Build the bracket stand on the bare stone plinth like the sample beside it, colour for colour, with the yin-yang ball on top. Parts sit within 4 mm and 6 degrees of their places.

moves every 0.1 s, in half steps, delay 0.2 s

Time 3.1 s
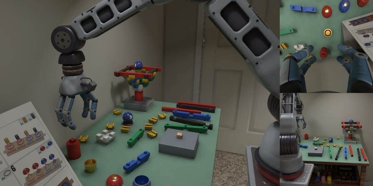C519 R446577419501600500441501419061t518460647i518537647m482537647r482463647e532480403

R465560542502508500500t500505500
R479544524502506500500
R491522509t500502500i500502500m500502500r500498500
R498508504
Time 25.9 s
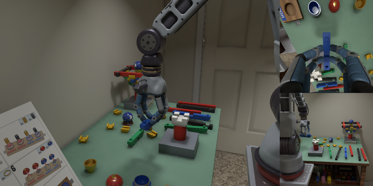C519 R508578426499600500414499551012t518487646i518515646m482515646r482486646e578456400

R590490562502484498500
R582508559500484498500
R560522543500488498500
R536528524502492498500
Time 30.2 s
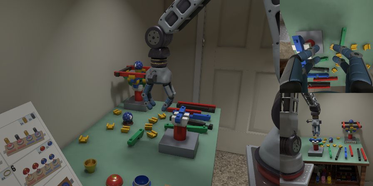C519 R512580451500600500408500539034t518475646i518525646m482525647r482475646e576458408

R429576522500506502500
R444580518500506500500
R465570510
R481552504
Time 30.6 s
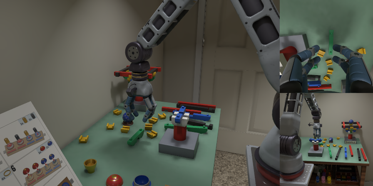C519 R496593456500600500410501543034t518475646i518525646m482525647r482475646e558467418

R496526502502502502500
hold
hold
R500500500
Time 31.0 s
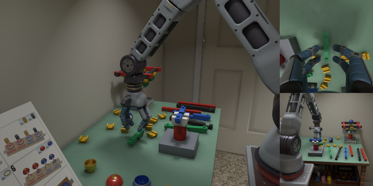C519 R492603457500600500411500545034t518475646i518525646m482525647r482475646e549473422

hold
R500512500t500503500i500497500m500497500r500503500
R500530500i500495499m500494499r500505499
R500546500t500500501i500499500m500498500r500501500
R500550500t500501500i500498500m500497499r500502500
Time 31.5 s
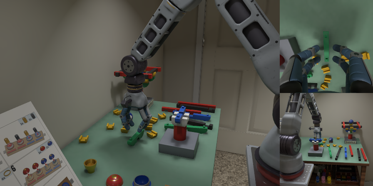C519 R492604457500600500411500545032t518476646i518524646m482524647r482476646e549473422

R500540500i500500501m500501500r500500501
Rt500501500
R500504500
hold
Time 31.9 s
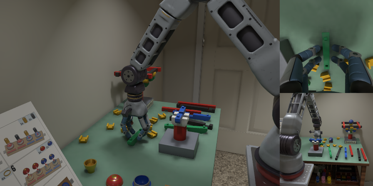C519 R492613457500600500411500545028t518477646i518522647m482522646r482478647e545477425

Rt500503500i500496500m500497500r500504500
Rt500505500i500494500m500496500r500506500
Rt500505500m500496500
Rt500505500i500494500m500496500r500506500
Rt500505500i500494500m500496501r500506500
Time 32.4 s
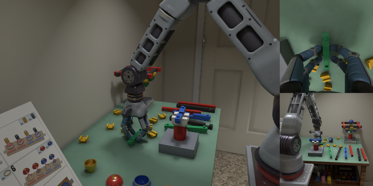C519 R492613457500600500411500545021t518481647i518518647m482520646r482481647e544478425

Rt500505500i500494500m500496501r500506500
Rt501500500i500499499m500495500r500501499
Rt500506497i500490496m500492496r500509496
Rt500512494i500481491m500484492r500518491
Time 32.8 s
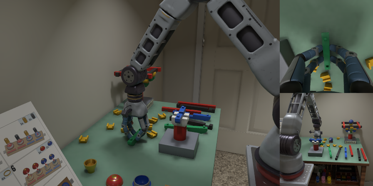C519 R492612457500600500411500545015t518484647i518515648m482517648r482486648e544478425

Rt500518492i500475488m500478489r500525488
Rt500516493
hold
hold
R500478500
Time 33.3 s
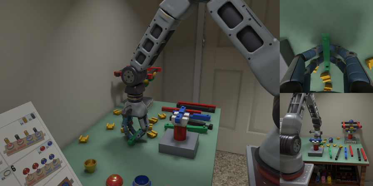C519 R492613457500600500411500545012t518486646i518514647m482515646r482487646e544478425

R500456500500498500500
R502442498500484500500
R506444499498470500500
R512442497500462500500
R519442496500460500500
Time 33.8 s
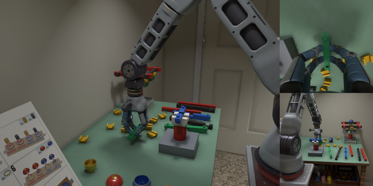C519 R492606457500600500409500542012t518486646i518514647m482515646r482487646e548474423

R523446492500458498500
R527448491498458498500
R531450489498458500500
R535450490500460500500
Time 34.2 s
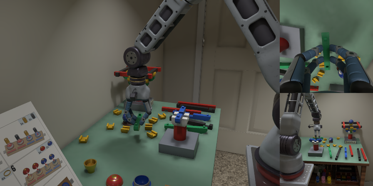C519 R496594456500600500401500515012t518486646i518514647m482515646r482487646e555468419

R537454490500460500500
R537456490500458500500
R540458488498458500500
R542460486500458498500
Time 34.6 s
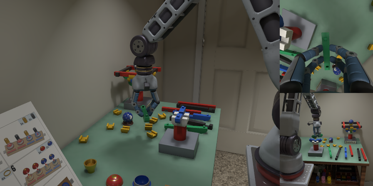C519 R502585454500600500401500487012t518486646i518514647m482515646r482487646e565463414

R544462487500460498500r500522490
R546464487500460500500
R548466487498460500500
R550468485498458498500
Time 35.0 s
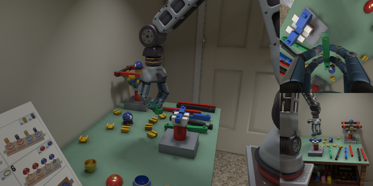C519 R510577451500600500408500462012t518486646i518514647m482515646r482487646e574458409

R550472485500458498500
R552476486500458500500
R554484484500458500500
R554494484498460500500
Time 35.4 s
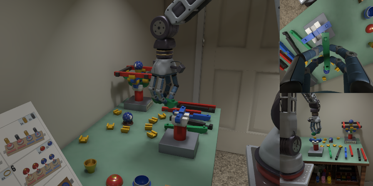C519 R521570448501600500424500434012t518486646i518514647m482515646r482487646e584455403

R548512485500460500500
R539528490500462500500
R523532492500468498500
R510526497498478498500
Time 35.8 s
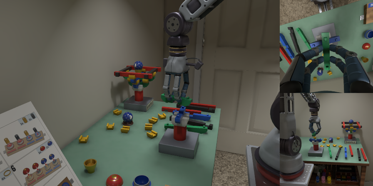C519 R531569445500600500446500416012t518486646i518514647m482515646r482487646e593453398

R502516498
R502506500500496500500
hold
hold
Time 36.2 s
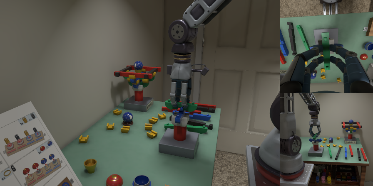C519 R534574444501600499461500408012t518486646i518514647m482515646r482487646e592454398

hold
R500510500
R500522500
R500528500
R500526500
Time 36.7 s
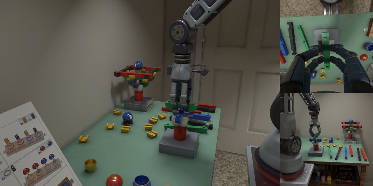C519 R534575444501600500461500408012t518486646i518514647m482515646r482487646e592454399

R500526500
R500528500
R500520500
hold
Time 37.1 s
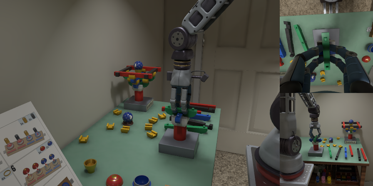C519 R534580444501600500461500408012t518486646i518514647m482515646r482487646e589454401

hold
Rt500512495i500481492m500483493r500517493
Rt500504499i500493498m500494498r500506498
Rt500499500i500501500m500501500r500499500
hold
Rm500501500
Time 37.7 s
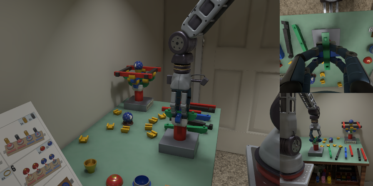C519 R534583444501600500461500408013t518485647i518515647m482516646r482486646e587455402

Rt500499500i500500499r500500499
Rt500497500i500502500m500502500r500498500
Rt500493500i500508500m500507500r500492500
Rr500492500
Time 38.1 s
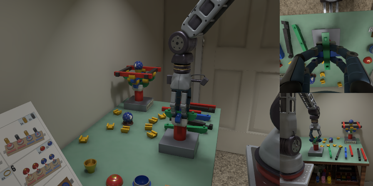C519 R534583444501600500461500408017t518483647i518516647m482518646r482485646e587455402

Rt500496500i500505500m500504500r500494500
hold
hold
hold
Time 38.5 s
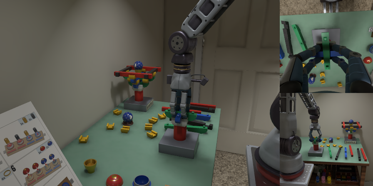C519 R534583444501600500461500408030t518477647i518523647m482523646r482478646e587455402

hold
R500484500
R498468502
R492446515500504500500
R484442536500508500500t500498500i500502500m500502500r500498500
R471460563500512500500t500495500i500505500m500505500r500495500
R461492584500512500500t500491500i500509500m500508500r500491500
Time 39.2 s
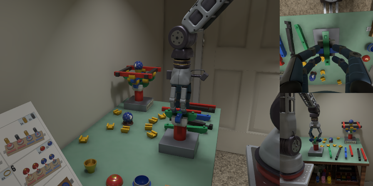C519 R534577445501600500460500408030t518477647i518523647m482523646r482477646e590454400

R455522596500512500500m500508500
R457534596502512500500m500505500
R460544592502512500500
R460548588502512500500
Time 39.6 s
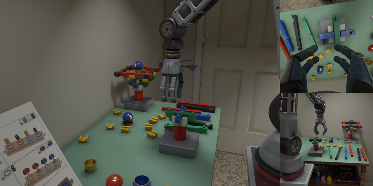C519 R527573460501600499453500412045t518469647i518530647m482530647r482470646e583456408

R462554586502512500500
R461558584502512500500
R463560582502514502500
R463564578502512502500
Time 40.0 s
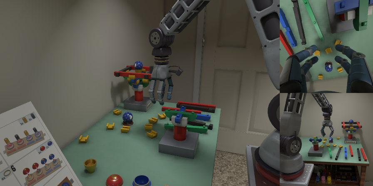C519 R519583478501600500446500416048t518468647i518532647m482532646r482468646e571464424

R468568573502512502500
R471570563500512500500
R481558544500510500500
R489544525502506500500
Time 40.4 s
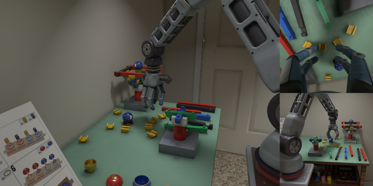C519 R512595494500600500439500421048t518468647i518532647m482532646r482468646e560475438

R497522510
hold
hold
hold
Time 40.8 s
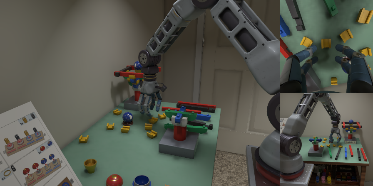C519 R509605501501600500435500424048t518468647i518532647m482532646r482468646e556482446

R500500500
R500510500i500499500
R500530500t500505499i500493498m500494499r500506499
R500546500t500501500i500498500m500499500r500501500
R500550500t500503500i500496500m500496500r500503500
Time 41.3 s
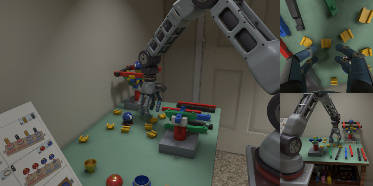C519 R509605501500600501435501424048t518468647i518532647m482532646r482468646e556482446

R500538500t500500501i500501501m500500501r500500501
R500520500
hold
hold
